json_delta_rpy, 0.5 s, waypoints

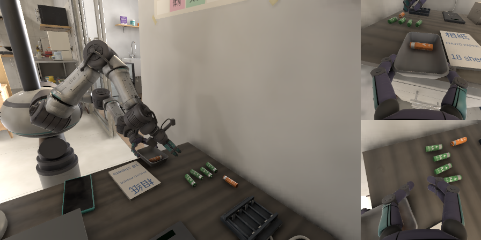R 331 -422 69, 62 -25 -74, -27 -96 10, 20, tips 0 -16 96, 8 15 96, -8 15 97. L 283 -300 17, 14 -94 -32, -99 -15 0, 67, tips 0 39 97, 8 -40 97, -8 -37 97. Camera 29 -843 381, 56 74 -37, 81 -59 4

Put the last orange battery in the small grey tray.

{"right": {"position": {"x": 80.0, "y": -127.1, "z": 0.7}, "rotation": {"roll": -10.5, "pitch": -9.5, "yaw": -31.8}, "grip": 0.25, "thumb": {"thumb_x": 0.0, "thumb_y": -0.4, "thumb_z": 0.2}, "index": {"index_x": 0.0, "index_y": 0.1, "index_z": 0.0}, "middle": {"middle_x": 0.0, "middle_y": 0.1, "middle_z": 0.0}}, "left": {"position": {"x": 0.0, "y": 0.1, "z": 0.1}, "grip": 0.63, "thumb": {"thumb_x": 0.0, "thumb_y": -9.0, "thumb_z": 1.1}, "index": {"index_x": 0.0, "index_y": 10.6, "index_z": 1.1}, "middle": {"middle_x": 0.0, "middle_y": 9.4, "middle_z": 0.7}}}
